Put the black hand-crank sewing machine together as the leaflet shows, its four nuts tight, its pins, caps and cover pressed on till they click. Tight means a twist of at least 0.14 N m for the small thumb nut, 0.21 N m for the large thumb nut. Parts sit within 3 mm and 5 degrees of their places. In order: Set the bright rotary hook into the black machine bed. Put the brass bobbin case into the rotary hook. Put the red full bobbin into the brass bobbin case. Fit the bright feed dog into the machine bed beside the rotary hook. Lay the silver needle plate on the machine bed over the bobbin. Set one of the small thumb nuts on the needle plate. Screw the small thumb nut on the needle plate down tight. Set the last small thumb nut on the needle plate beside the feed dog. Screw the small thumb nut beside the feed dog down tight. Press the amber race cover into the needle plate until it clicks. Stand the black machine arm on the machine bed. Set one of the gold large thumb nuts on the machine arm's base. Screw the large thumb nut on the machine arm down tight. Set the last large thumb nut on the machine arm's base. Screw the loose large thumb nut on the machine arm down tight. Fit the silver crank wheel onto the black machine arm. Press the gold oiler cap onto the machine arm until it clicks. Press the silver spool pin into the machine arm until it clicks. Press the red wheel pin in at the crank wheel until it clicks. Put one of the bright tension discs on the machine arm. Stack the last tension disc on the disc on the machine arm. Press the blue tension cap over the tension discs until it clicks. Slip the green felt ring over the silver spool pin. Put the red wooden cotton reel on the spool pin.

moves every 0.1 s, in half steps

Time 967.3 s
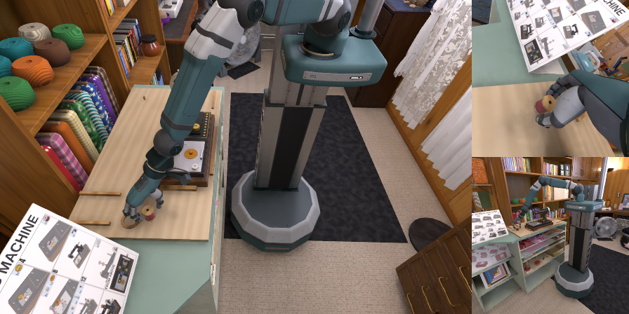C549 R439671349500600500419500441047t515516624i521578626m504578625e504549406

hold
Ri500495500m500495500
Rt500504500i500494500m500495500
Rt500503500i500495500m500495500
Rt500503500i500494500m500495500
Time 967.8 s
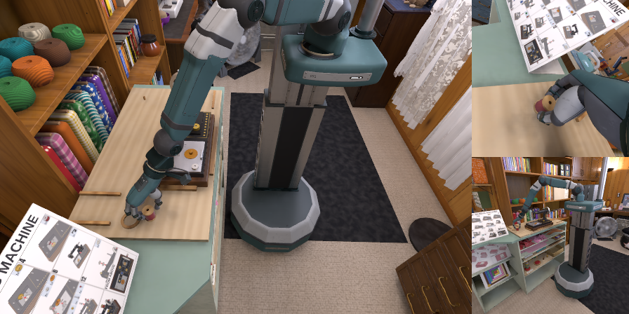C549 R439671349500600500419500441033t515522624i521569626m504570625e504549406

Rt500503500i500494500m500495500
Rt500503500i500494500m500495500
Rt500504500i500494500m500495500
Rt500501500i500499500m500495500
Rt500499500m500494500
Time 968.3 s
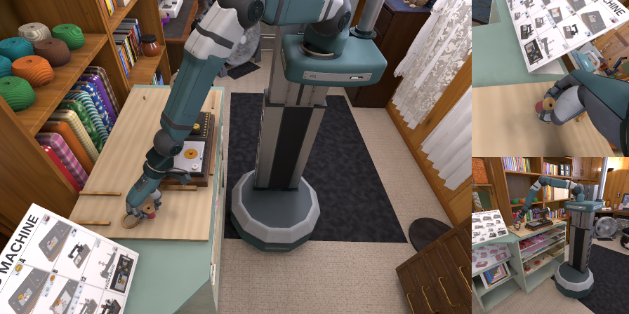C549 R439671349500600500419500441026t515523624i521564626m504564626e504549406

Rt500506499i500495498m500498499
Rt500513497i500491497m500498498
Rt500511498i500493498m500499498
Rt501511498i500493499m500498499
Rt501511498i499493498m500496499
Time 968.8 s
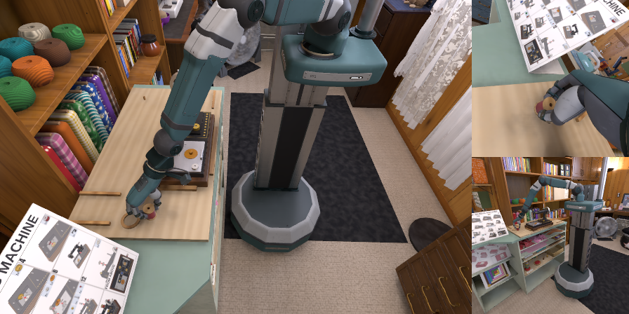C549 R439671349500600500419500441024t515525624i522562626m504564625e504549406

Rt501512498i499492498
Ri499491497m500495498
Rt501513497
R494494513
R494486513
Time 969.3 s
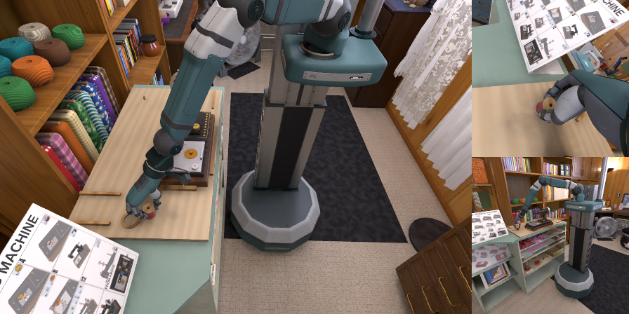C549 R439670349500600500419500441023t515525624i521562625m504563625e504549406

R494476513t502514496i499491497m501495498
R495468511i499490497
R495454511
R495436511t501515497
R494418513
